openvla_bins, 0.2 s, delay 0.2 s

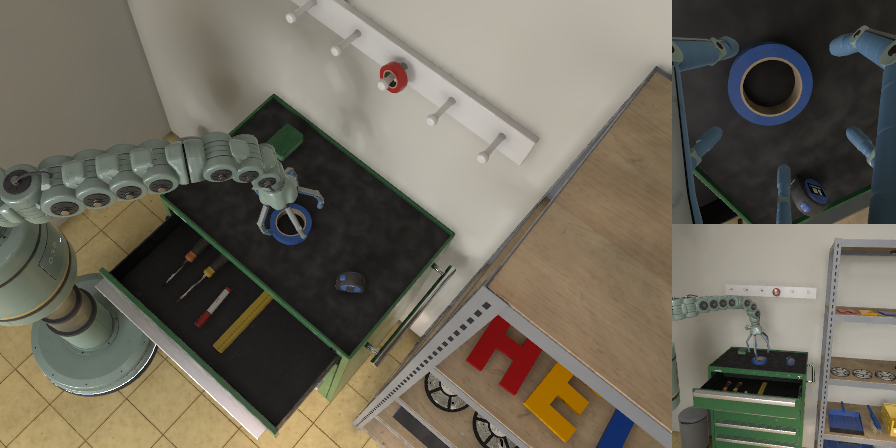R -117 -33 1574, 14 32 94, 88 39 -26, 137, tips 0 -75 192, 71 -23 192, 44 61 192, -44 60 191, -71 -23 191. Camera 2495, 7 -39 -92

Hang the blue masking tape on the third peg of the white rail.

127 131 134 126 126 129 192 128 128 128 128 128 128 128 128 128 128 128 128 128 128 128
